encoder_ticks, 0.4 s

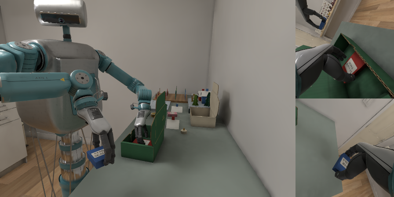R joints 66 67 -75 130 37 -90 93, 433 -318 144, 0 0 -100, 86 -51 0, 65, tips 16 11 124, 20 93 127, 4 90 126. L joints 55 24 -72 94 60 -53 -32, 455 -6 41, 24 1 -97, -2 100 0, 65, tips 16 -7 124, 21 -87 126, 4 -87 126. Torso joints 369. Base. Camera 694 -694 412, -30 93 -23, 95 31 1
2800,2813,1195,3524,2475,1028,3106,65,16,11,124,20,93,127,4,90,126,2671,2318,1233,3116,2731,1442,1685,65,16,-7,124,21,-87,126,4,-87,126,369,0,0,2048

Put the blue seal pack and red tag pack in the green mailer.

2822,2634,1176,3521,2450,946,3094,50,15,21,123,20,93,127,5,80,125,2719,2397,1272,3241,2763,1369,1791,65,16,-6,124,21,-87,126,4,-87,126,369,0,0,2048
